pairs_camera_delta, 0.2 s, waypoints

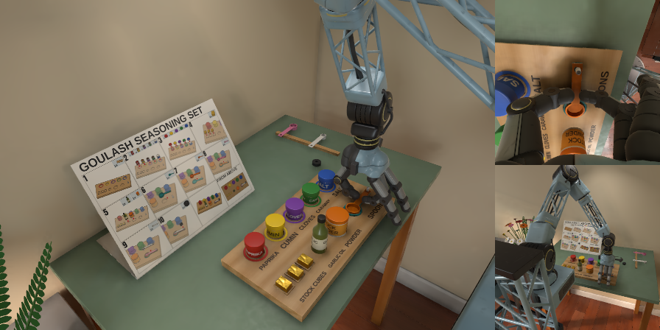R 312 96 972, 10 84 54, 75 29 -59, 6, tips 0 -17 158, 30 110 168, 0 13 160, -30 110 169. Camera 686, -5 -82 -58

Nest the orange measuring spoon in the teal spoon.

position x=+0 y=+0 z=+0 grip=-6 thumb thumb_x=+0 thumb_y=+1 thumb_z=-1 index index_x=+0 index_y=+0 index_z=+0 middle middle_x=+0 middle_y=-3 middle_z=-2 ring ring_x=+0 ring_y=+1 ring_z=-1
